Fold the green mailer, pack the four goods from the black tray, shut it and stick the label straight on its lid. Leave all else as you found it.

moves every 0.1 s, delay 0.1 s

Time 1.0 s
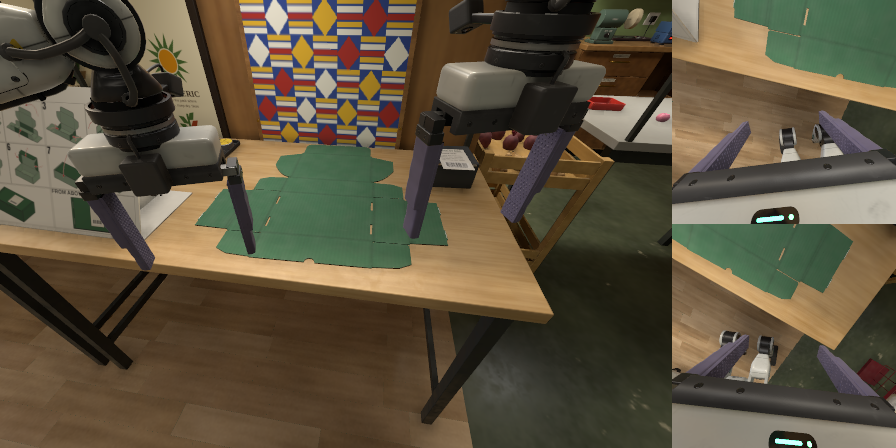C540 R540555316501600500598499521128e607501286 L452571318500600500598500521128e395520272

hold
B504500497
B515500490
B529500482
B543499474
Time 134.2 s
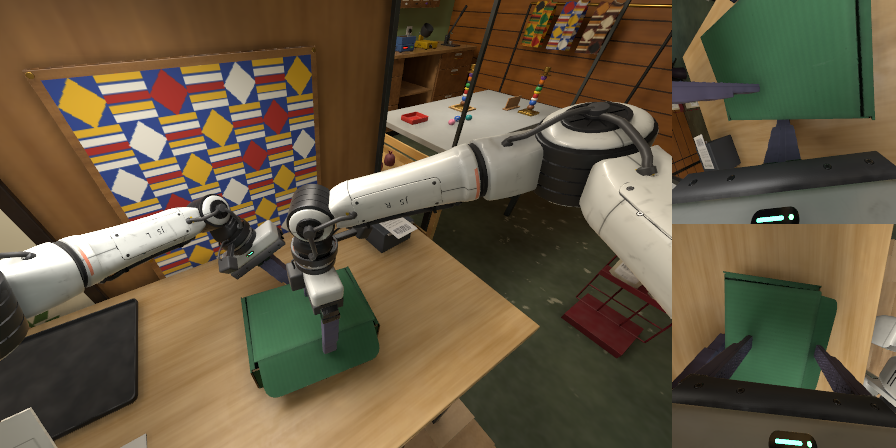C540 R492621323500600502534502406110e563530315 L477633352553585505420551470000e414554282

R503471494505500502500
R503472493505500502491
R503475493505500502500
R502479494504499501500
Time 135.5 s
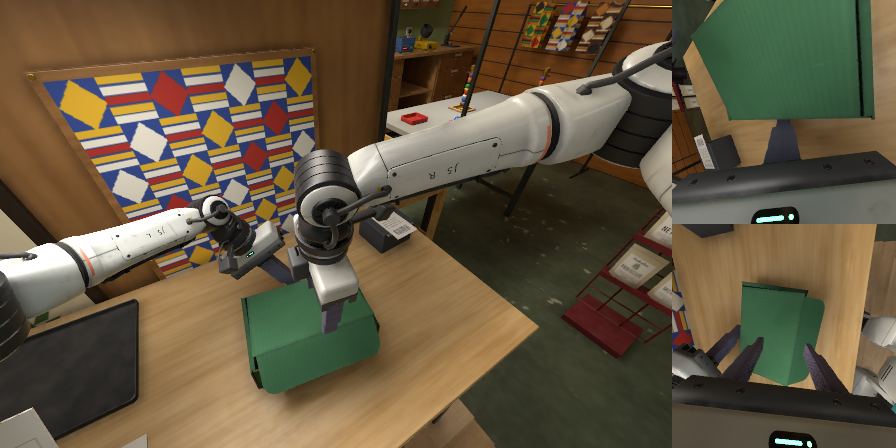C540 R494604318494598517535518408075e570517312 L477633352553585505420551470000e414554282

R508519480517500506500
R507522481517500506500
R505523486517500507500
R501525496517500507500
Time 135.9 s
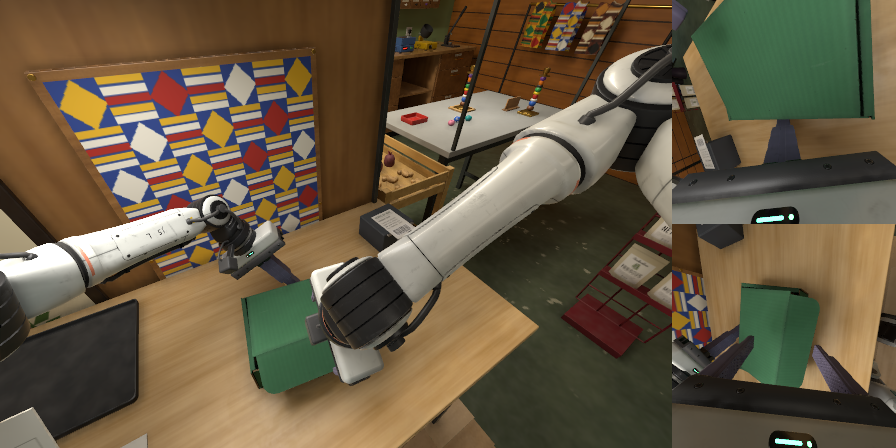C540 R497612310485589542532545417110e568520313 L477633352553585505420551470000e414554282

R497526506515501506500
R494523514509500504500e485523502
R493516517
R495499513
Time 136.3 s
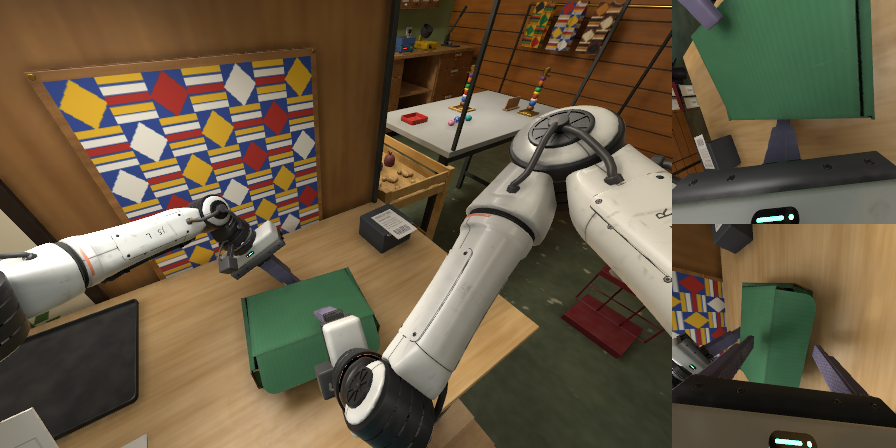C540 R496622311478577560527564428110e559532315 L477633352552585505420551470000e414554282

R497484508500500500500
R498476504
R499475503
R499476504
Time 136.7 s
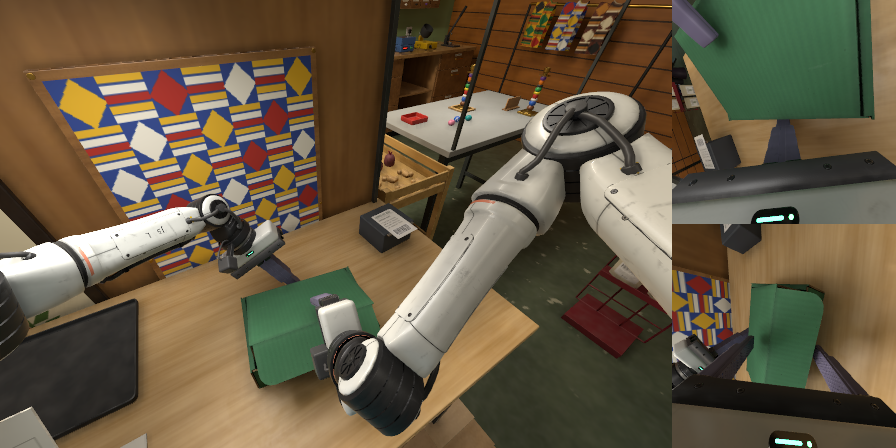C540 R495618315477577560527564428110e561528315 L477633352553585505420551470000e414554282

R498476505e507479496
R497477505e504479495
R498479505
R501488498497500499500
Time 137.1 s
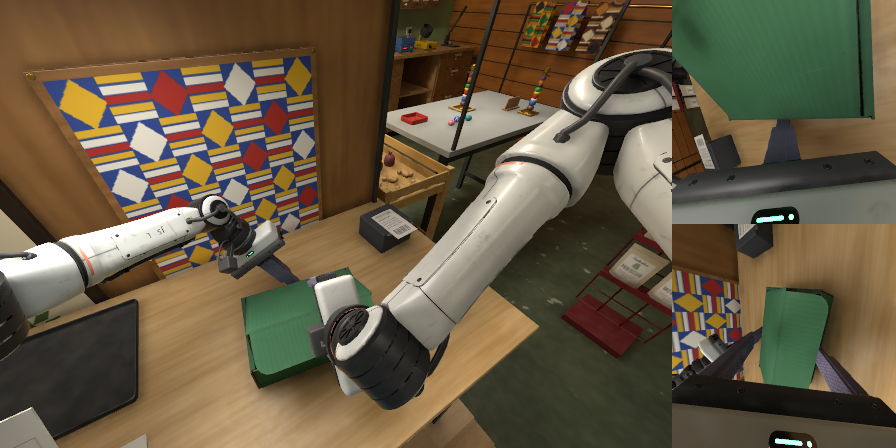C540 R494607317477577560527564428110e564519313 L477633352553585505420551470000e414554282

R504495490494500498490
R507494483490500496500
R507488482485500494478
R505483488483500493500
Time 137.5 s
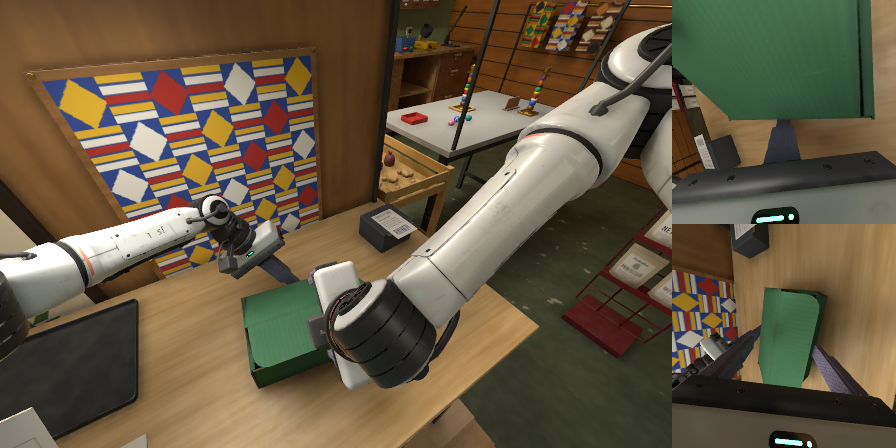C540 R495603314480583553529556423110e568514311 L477633352553585505420551470000e414554282

R501480496483500493476
R498482503483500494500
R496486508483500494500
R495492513483500494500
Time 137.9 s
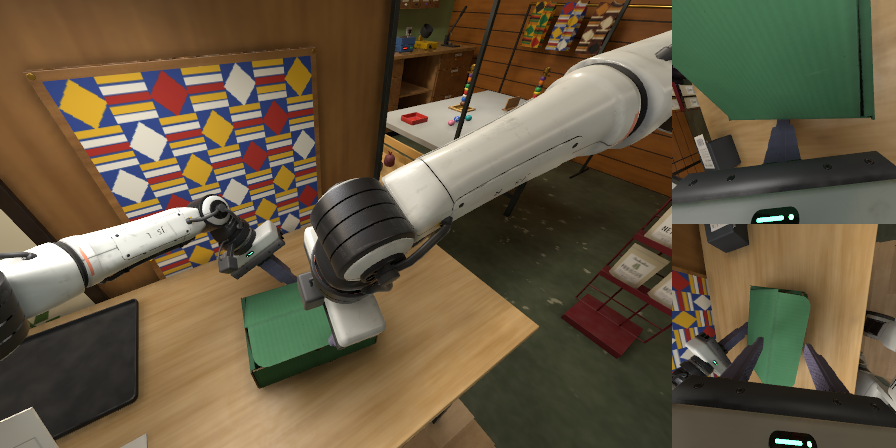C540 R496595311489595530533532411075e574509308 L477633352553585505420551470000e414554282

R494498515483500494500
R494503514483500494500
R495505512484500494500
R497505508489500496500
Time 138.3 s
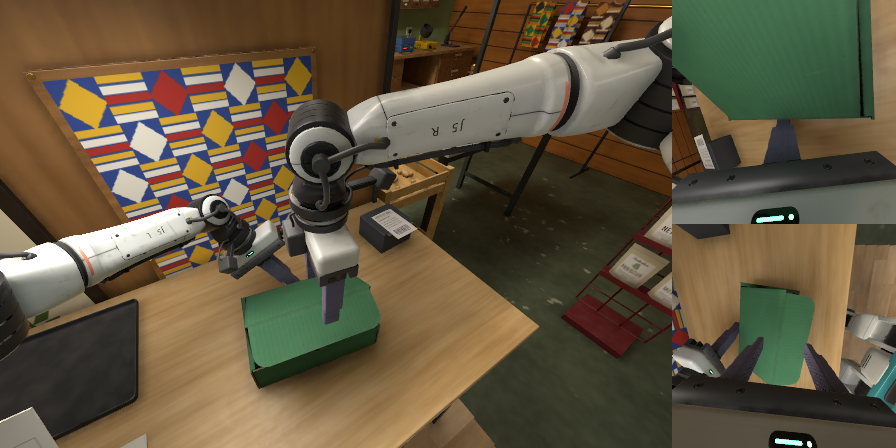C540 R494593317498600503535504406075e569513311 L477633352552585505420551470000e414554282

R499503504494500498500
R500501502498500499500
hold
hold
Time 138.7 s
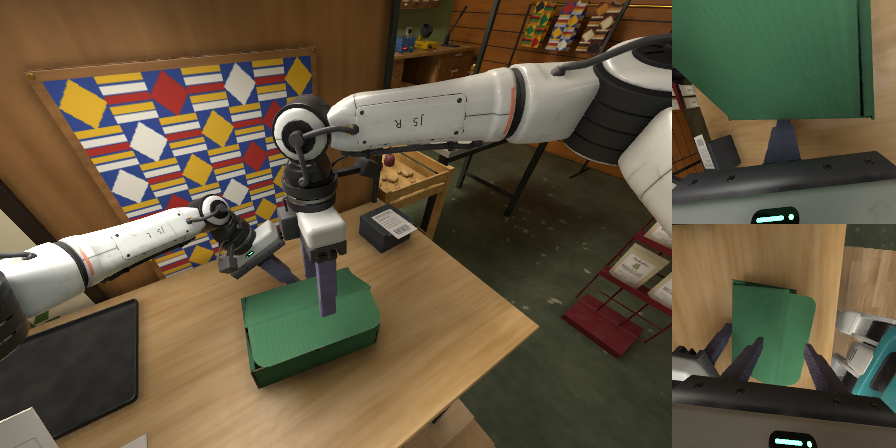C540 R493594319503600491535491407075e565517312 L477633352552585505420551470000e414554282

hold
R502508497507500502500e507494498
R504517492513500504500e514491496
R504519490514500505500 Le501497502
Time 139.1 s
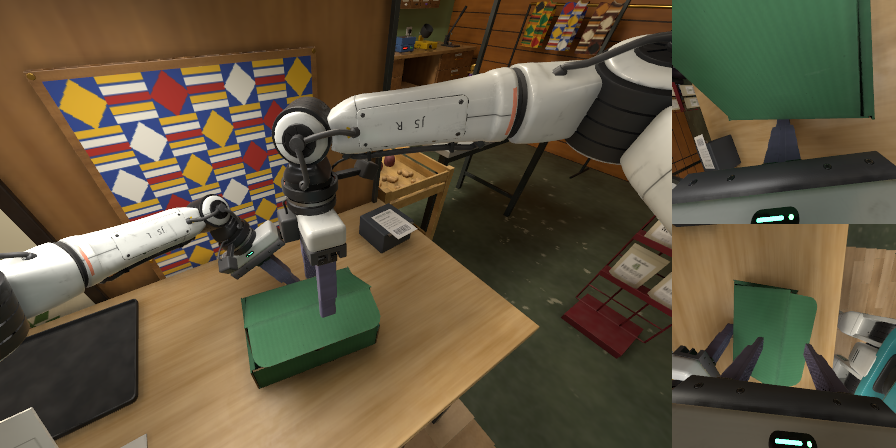C540 R493596319502600496535495406075e566516312 L477633352553585505420551470000e414554282

R503518493513501505500
R501517498511500505500
R499516501510500504500
R498514505509500504500
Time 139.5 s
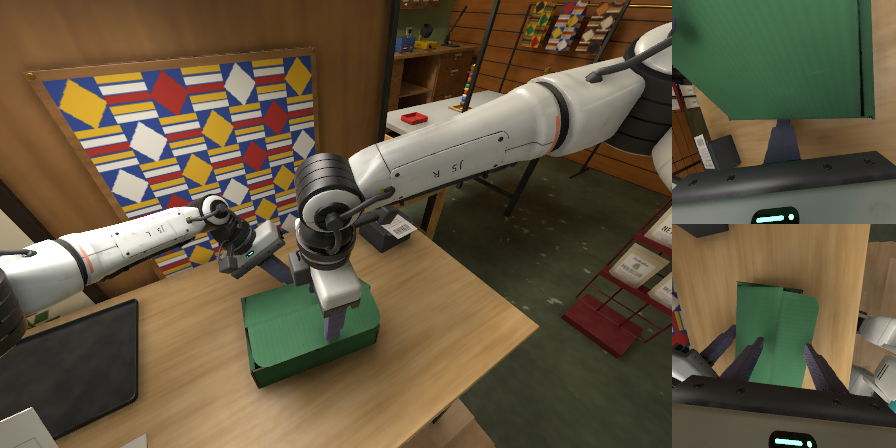C540 R495604316494599516534517408075e570514311 L477633352553585505420551470000e414553283

R497513508508500503500
R496512511
R495513513
R495513514496500499500
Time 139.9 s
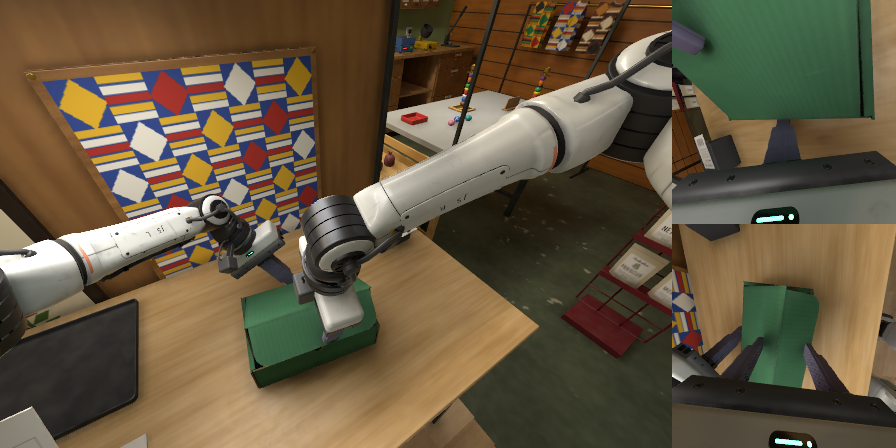C540 R493610319490596526533528410075e569516312 L477633352552585505420551470000e414553283

R495513513492500497500
R496512511491500496500
R497511509491500497500
R498509506493500498500
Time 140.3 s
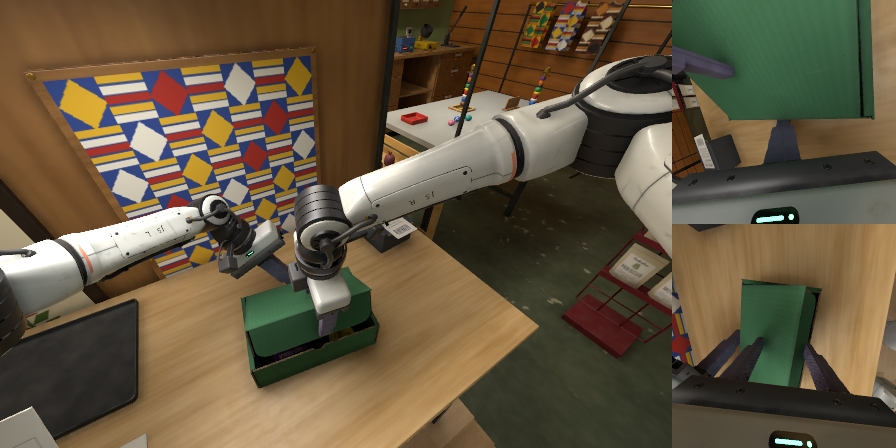C540 R491615324494598516534517408075e565521313 L477633352552585505420551470000e414553283

R499506505496500499500
hold
hold
R500502501
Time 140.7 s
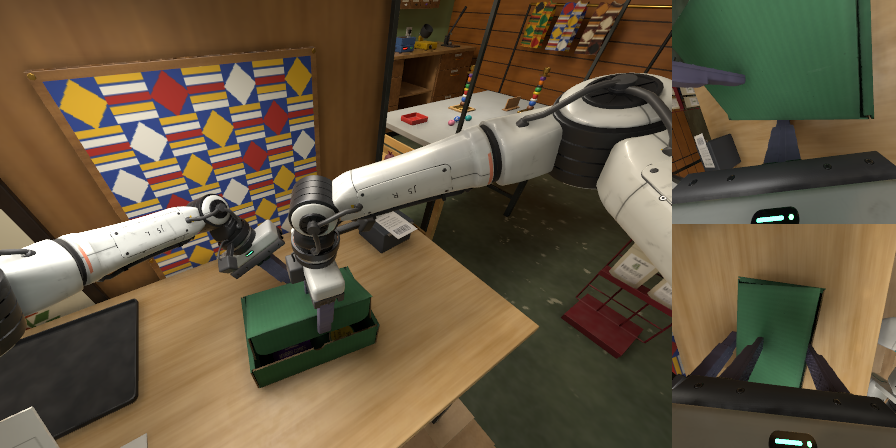C540 R491617326497600509535510407076e564524314 L477633353552585505420551470000e414553283

hold
R500502501501500500500
R500504500504500501500
R501507498508500503500
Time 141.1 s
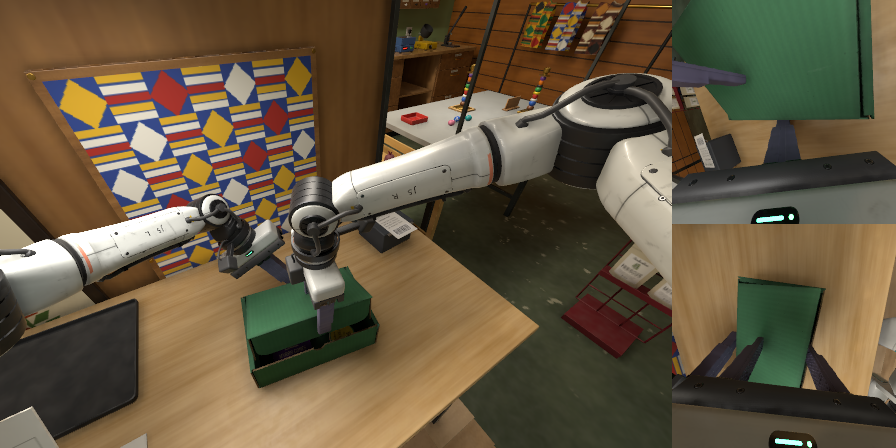C540 R491618326496599510535511407076e563524314 L477633353552585505420551470000e414553283

R501508497508500503500
R502507496506500502500
R502506495504500502500
R502505495501500501540
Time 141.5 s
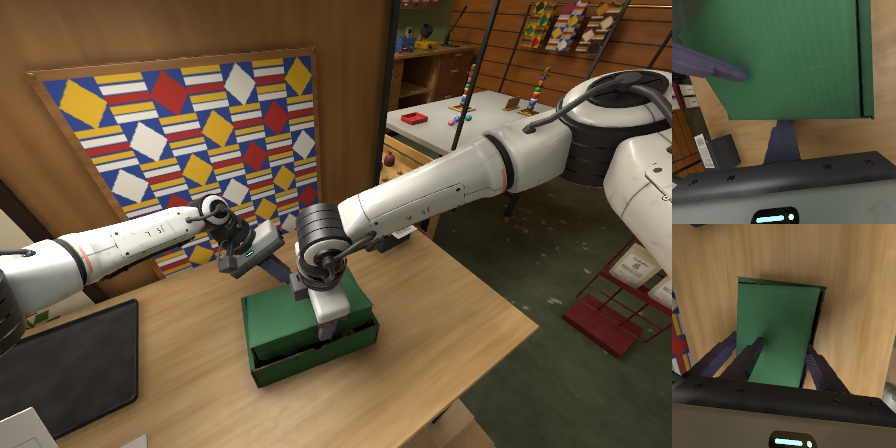C540 R491621325492597521534523409076e565524314 L477633352552585505420551470000e414553283

R501505497494500498500
R501505499488500495500
R500505501485500494500
R499504502485500495500e486509502
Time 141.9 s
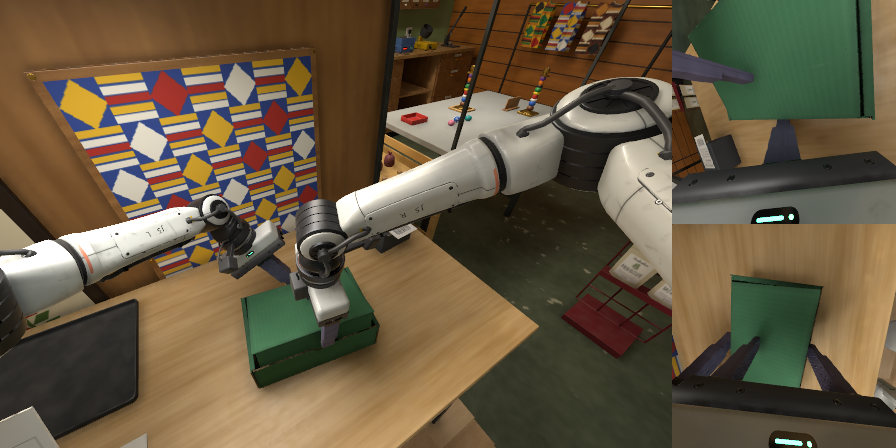C540 R492622324496599512535512407099e564525314 L477633352552585505420551470000e414553283

R499503500491500497500
R499505499
R500508499499500500500
R500509499
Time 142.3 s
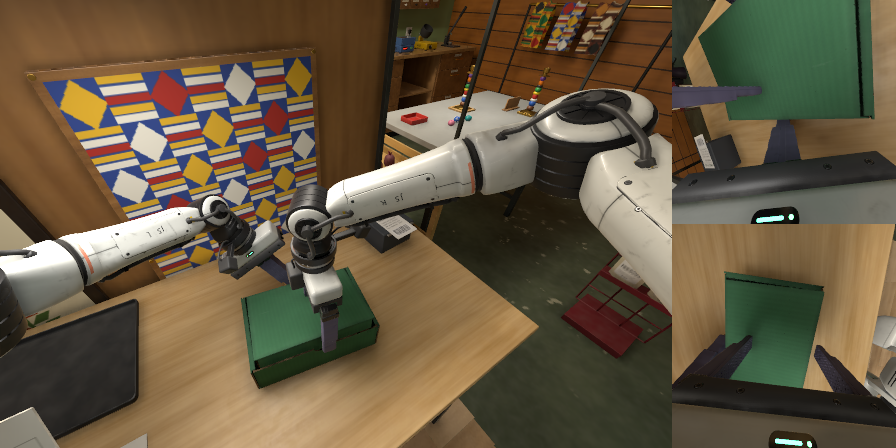C540 R491623324500600501535501406116e561528315 L477633352552585505420551470000e414553283

R500510499
R500510499
hold
hold
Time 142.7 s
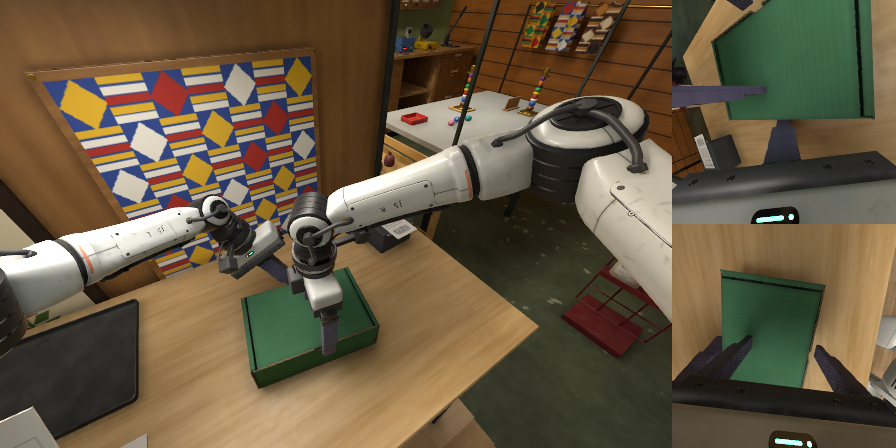C540 R491626324499600501534502406116e560529315 L477633353552585505420551470000e414553283

hold
R500497499
R502489501499499500460 L499498499
R514477510504498502460 L491486499501502500500
R527470518510498504460 L483472498504506501500
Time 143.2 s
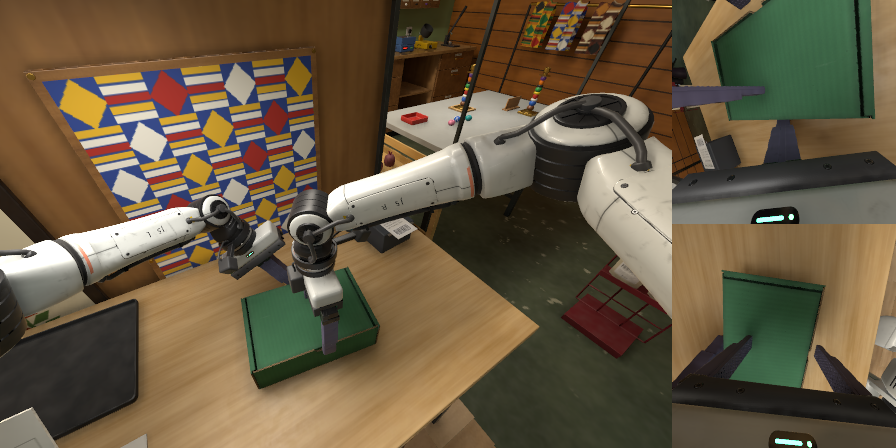C540 R492624324499600501535501406116e561528314 L477633352553585505420551470000e414553282

R533472524514498505460 L478466494507512502500
R534478527514497505460 L477467489510517503500
R535485531515497505471 L477471485512521504500
R535491535516498506465 L479474484513524505500
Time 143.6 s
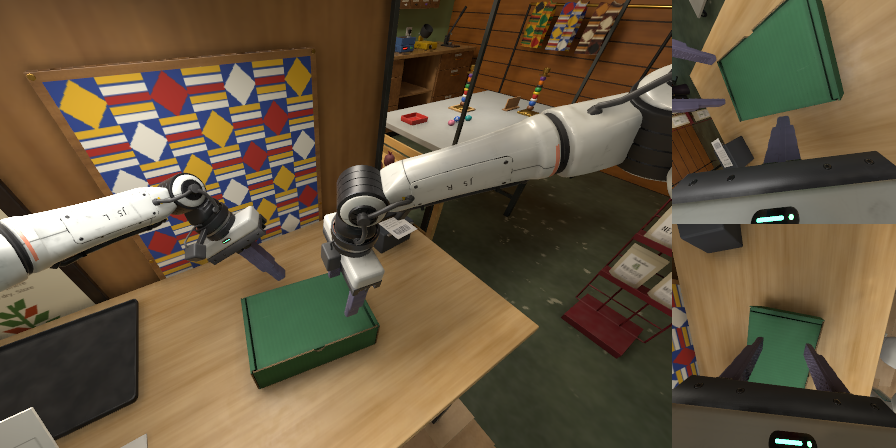C540 R505612334492598520538521410076e580520310 L468620349551586505415551490000e404545279

R536495536516498506500e544503481 L484481483514525505500
R536497537516497506479e541507479 L490490482514525505500
R535497537516497506500 L494496481514524505500
R536498537516497506500 L497500482514524505500
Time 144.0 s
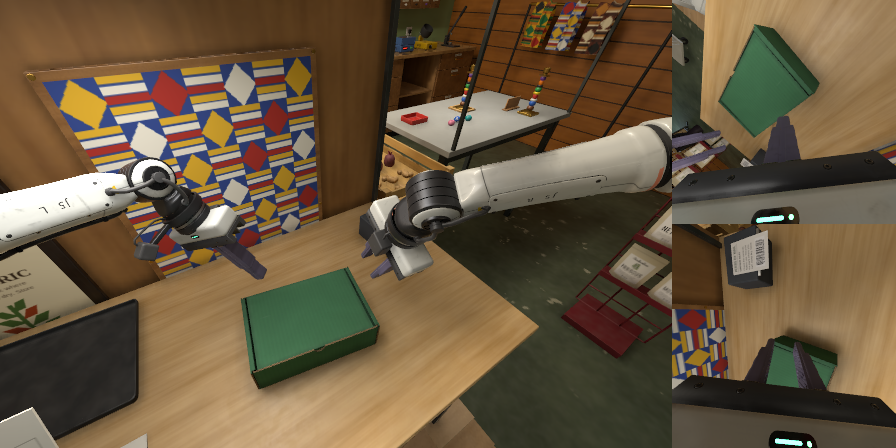C540 R521609350482589542538546420036e600521302 L461611342546589506415542532000e394540273

R536500536516497505500e537527474 L498501482514525505500
R536504536516498505500e531527475 L498501482514525505500
R536508536515498505500e525523477 L497501482514524505500
R535511534513498505500e519524481 L497502482513524505500
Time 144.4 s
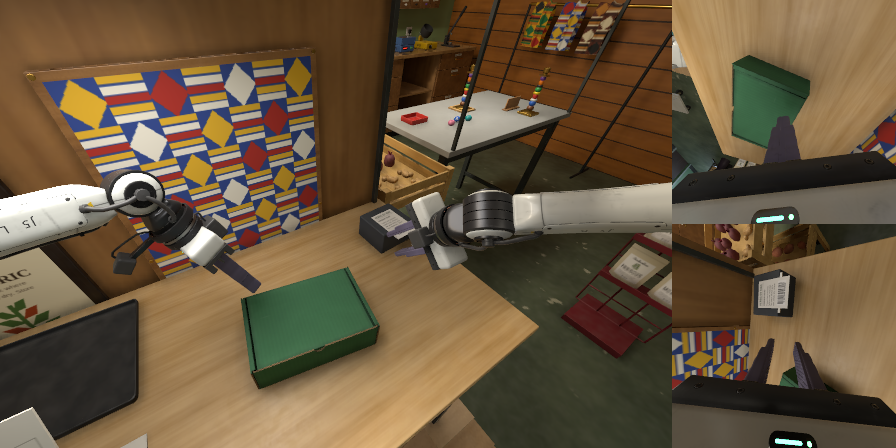C540 R537610366472574561536567435036e616531291 L460611334542590510432524569000e387539267

R533512531512499505500 L498501483512523504500
R529512527510499504500 L498501485511520504500
R520508518507499503500 L498500490508513503500
R511504509504499501500e504512493 L499501494504507501500
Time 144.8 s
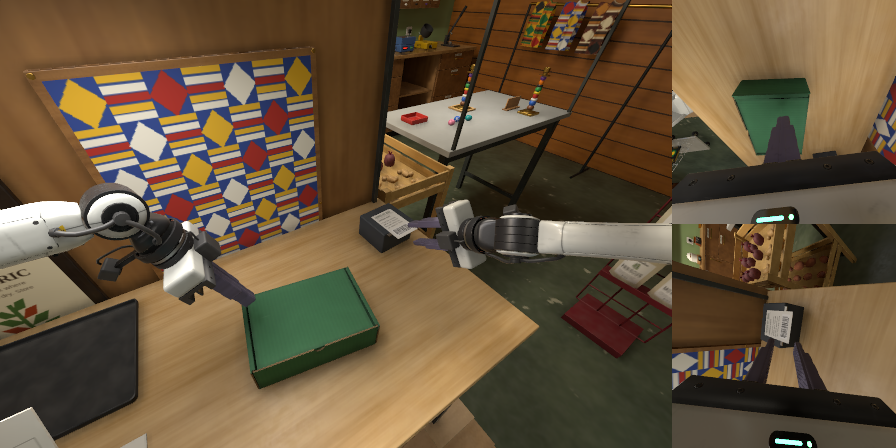C540 R551615380466560572533580449036e622540284 L458611326540591514459504591000e382539261

R505502504502500500500e502509496 L500501498501503500500
Re499503501
L500500500
R499499500
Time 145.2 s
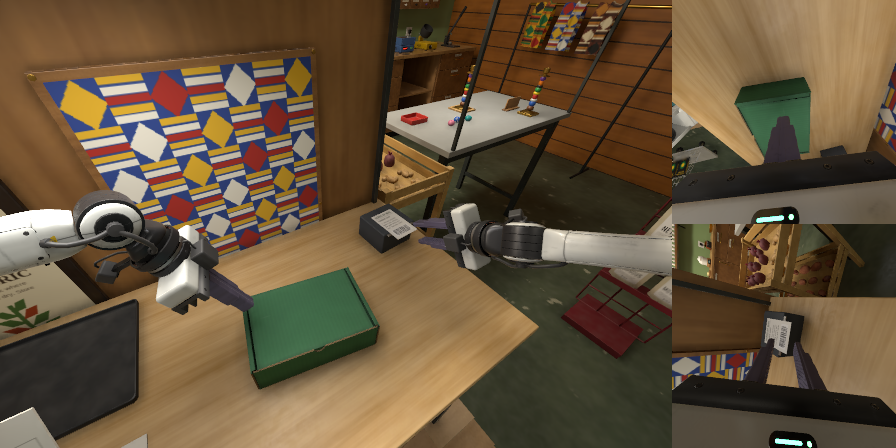C540 R554616382465557574533582453036e623544282 L458612325540591515465500594000e381539260

hold
hold
R495506509
R490512517e488512514
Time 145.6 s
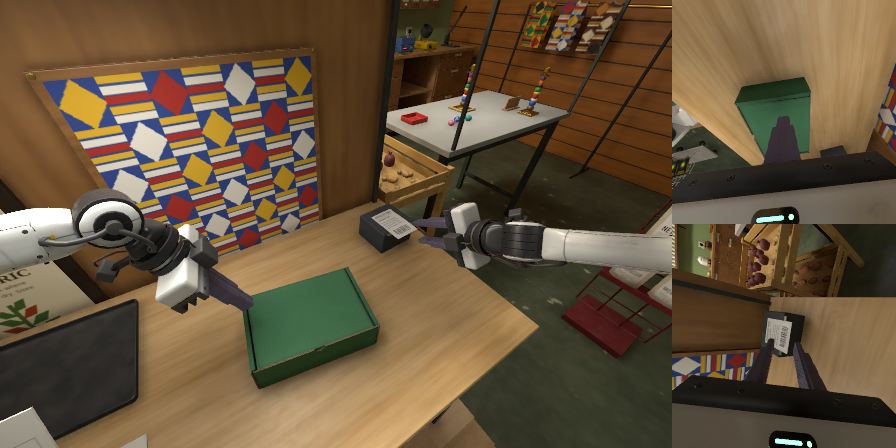C540 R554616383465557574532582453036e623543282 L458612325540591515465500594000e381539260

R490514519e486515515
R492513518e487515512
R492511516e488514510
R493510513e489512509
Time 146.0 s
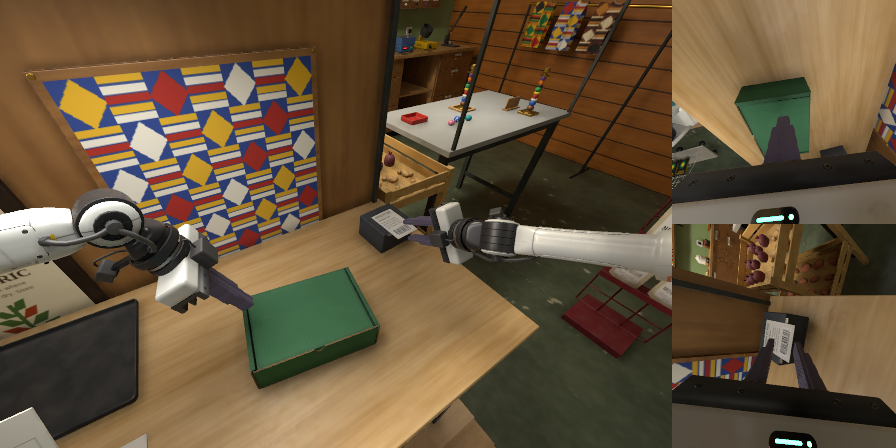C540 R549622391465557574533582452036e617549289 L458612325540591515465500594000e381539260

R496506508e494508504
R499502503
hold
R500500500500500500464
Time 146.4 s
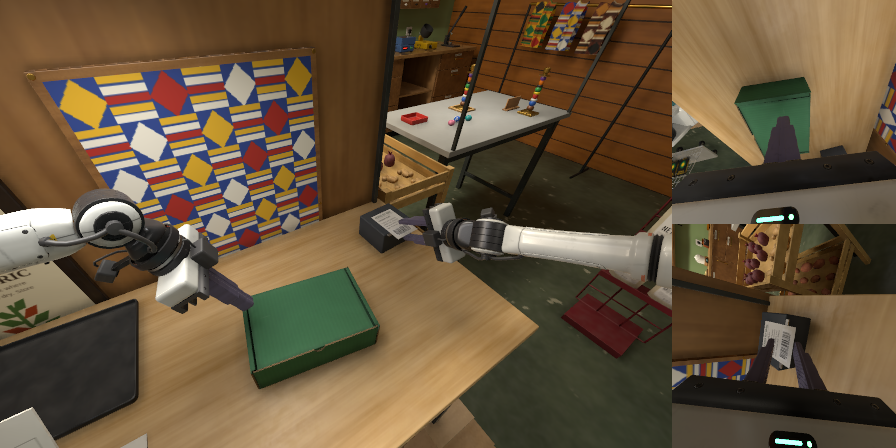C540 R548624394465557574533582452036e614553291 L458612325540591515465500594000e381539260

R500500500
hold
hold
hold
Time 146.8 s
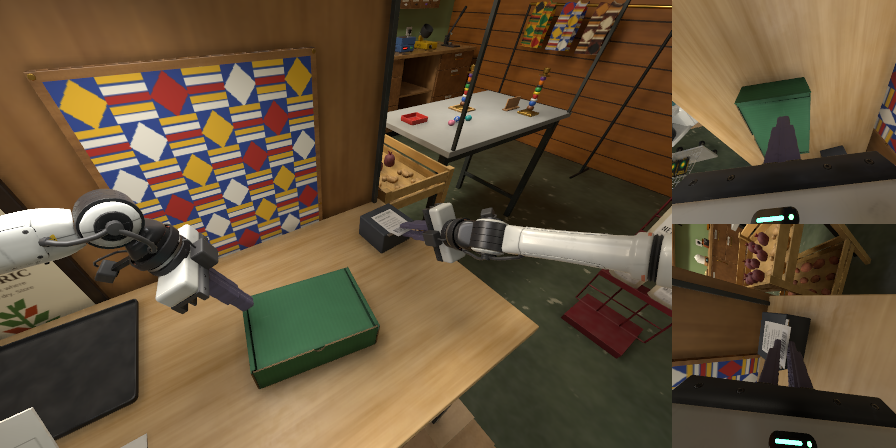C540 R548624394465557574532582453004e614553291 L458612325540591515465500594000e381539260

hold
hold
hold
R502494497
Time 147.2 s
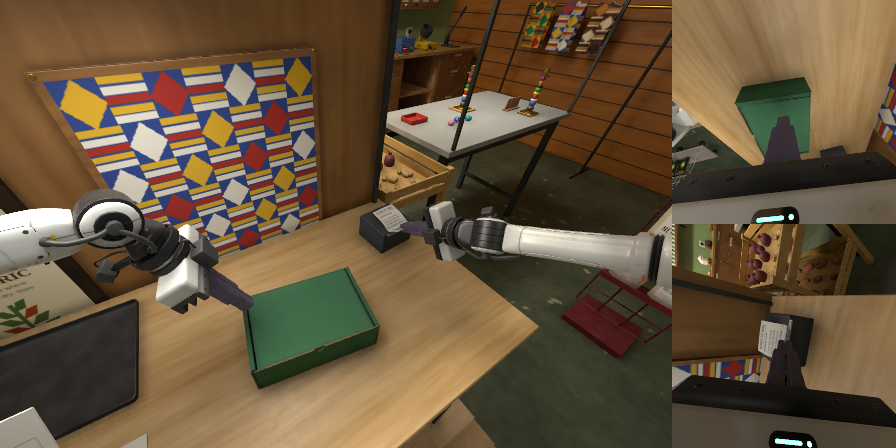C540 R548623395464556575532583454000e614553291 L458612325540591515465500594000e381539261

R502483497e506488497 L501500500
R501471499500500500500e507486496
R498469499
R493471497
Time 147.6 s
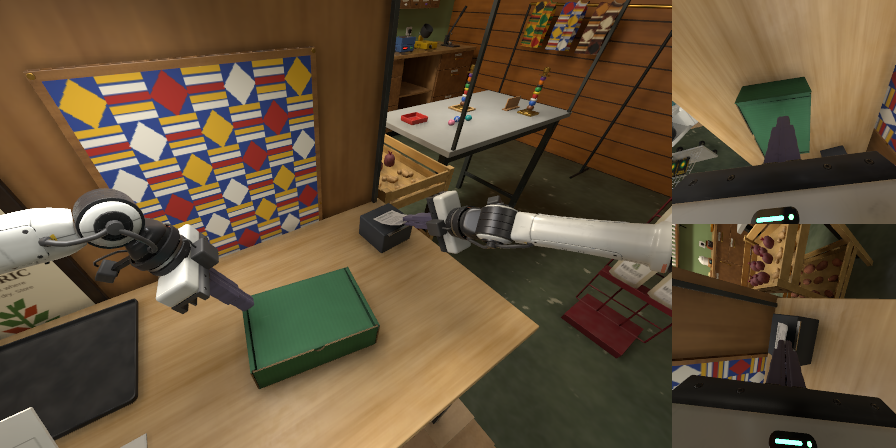C540 R548614394465557574532582453000e616549290 L458611325540591515465500594000e381539260

R484475492500501500500
R472483485499503500500
R462490478500504500500
R454496474500505500500
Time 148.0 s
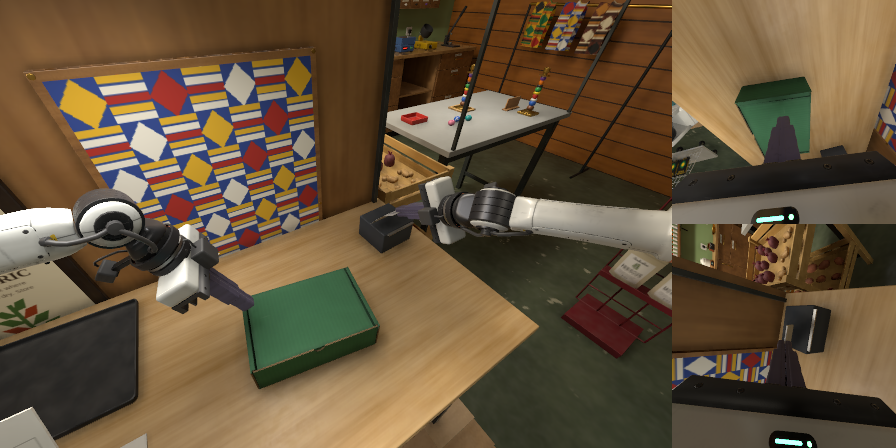C540 R539605389467557575531582451000e617545290 L458611325540591515465500594000e381539260

R451499471500505500500e478510519
R451500467500505500500
R455500463500505500500
R461501457500504500500
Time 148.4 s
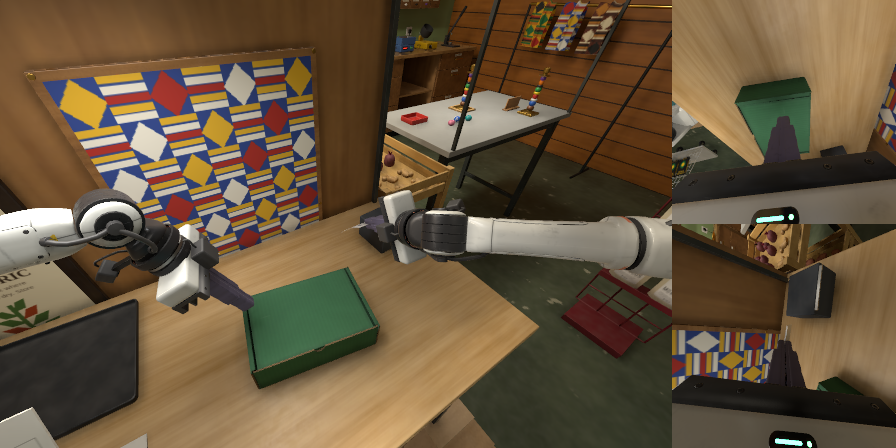C540 R518604375473557577527582449000e608550297 L459612325540591515465500594000e381539260

R465500453500504500500e470502519
R469500450500504500500e464485524
R471500449500504500500e455481525
R472501448500504499500e450494521
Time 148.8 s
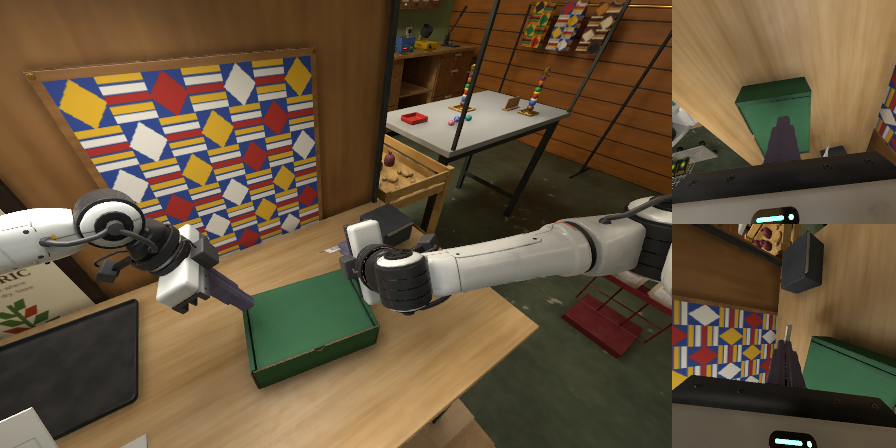C540 R503604353477557579523582448000e594551306 L459612325540591515465500594000e381539260

R472501448500504499500e444502517
R473501451499503499500e439496513
R477500458499503499500e440487509
R485500472e456487504
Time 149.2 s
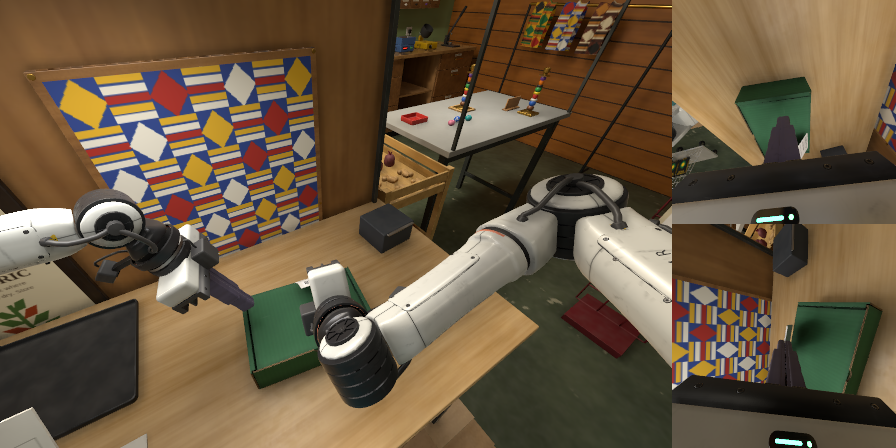C540 R490604331481557580521582447000e570549314 L459612325540591515465500594000e381539260

R492501485500501500500e475492501
R497501495500501500500
R499500499
hold
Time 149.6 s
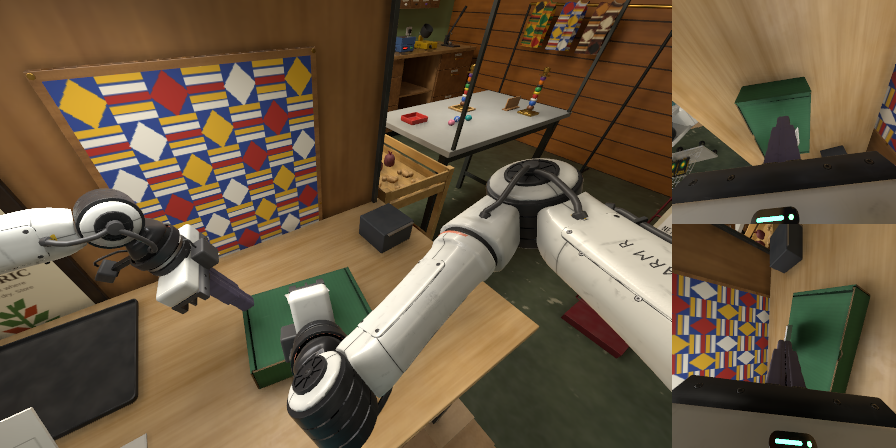C540 R487604325483557581520582447000e557545315 L459611325540591515465500594000e381539260

hold
R500511499e496500500 L510501507
R500521497e490498500 L521502513
R501523495e485497499 L526504515
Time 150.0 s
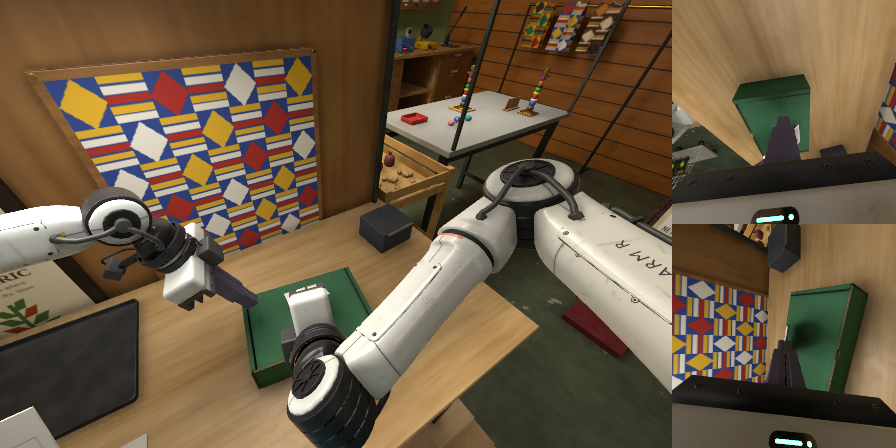C540 R487607325483557581520582447000e556545315 L462612327540591515465500594000e383539262

R502522492e484497499 L526504515
R502520491e484499498 L528506514
R503519491e484498498 L531510515
R504518490e482497497 L535514515
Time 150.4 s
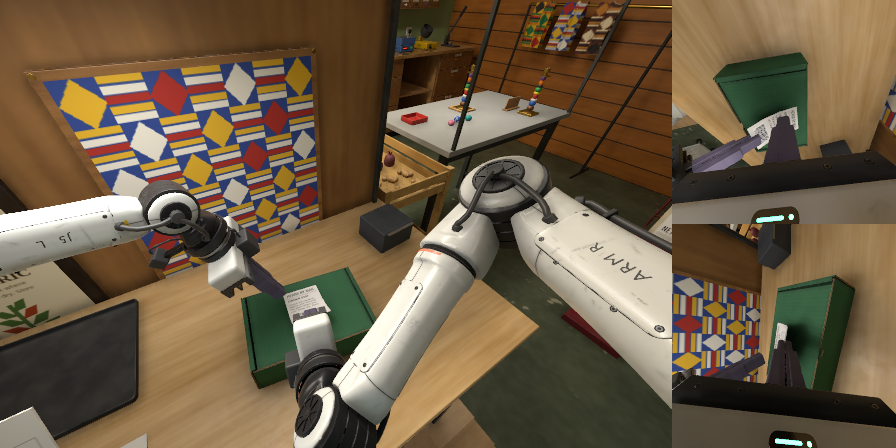C540 R488616322483556581520582447000e549545314 L474614333540591514465500594000e392540271

R504516491e483497497 L535516513
R502509495 L522515508
L506515502
L499513501
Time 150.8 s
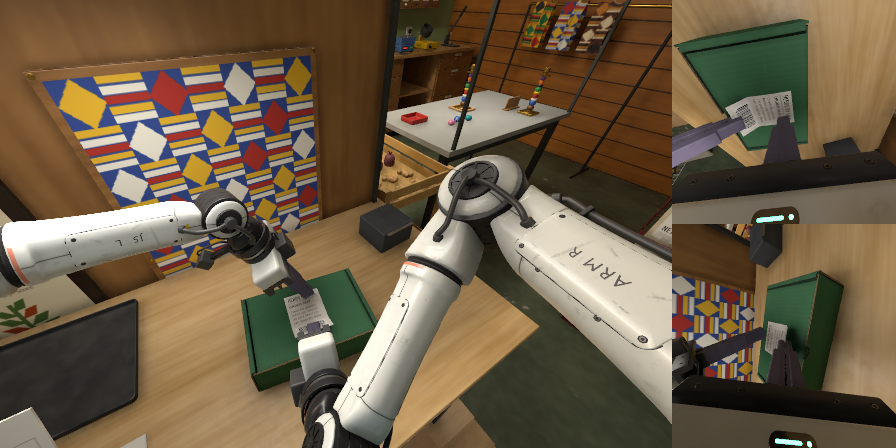C540 R489622319482556581520582447000e542544313 L485621338539591514465500594000e403544279

R500500499499500500513 L499512500
L500508500
R500500500
hold
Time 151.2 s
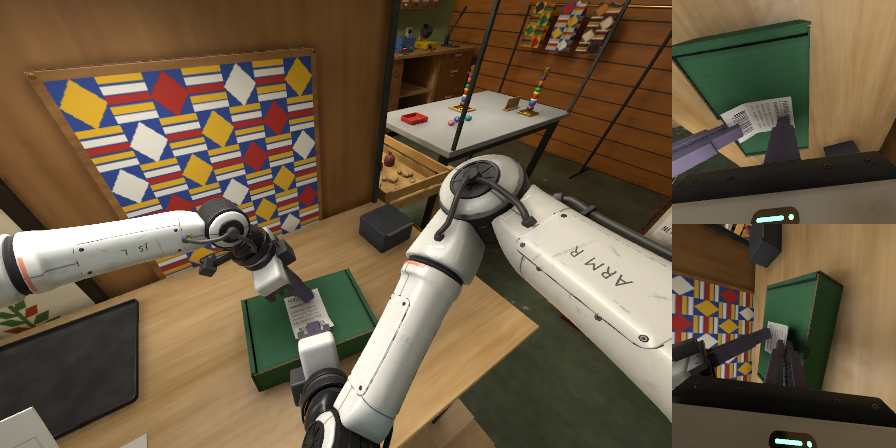C540 R489622319482557580520582446013e543544313 L485624338540591515465500594000e404546279

hold
hold
hold
hold
R500499499 L500503500
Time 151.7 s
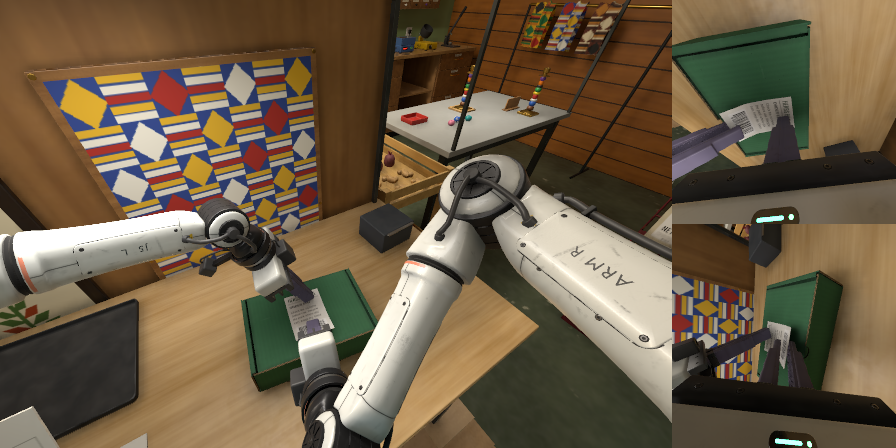C540 R489622319482557580520582446013e543544313 L485624338540591515465500594000e404546279

R503493492500500499500e490493497 L501499497
R505487484500500499506e484486496 L503494493
R509485483500500497500e484481497 L504492488
R515485489500501494511e487475496 L506493483e496498498
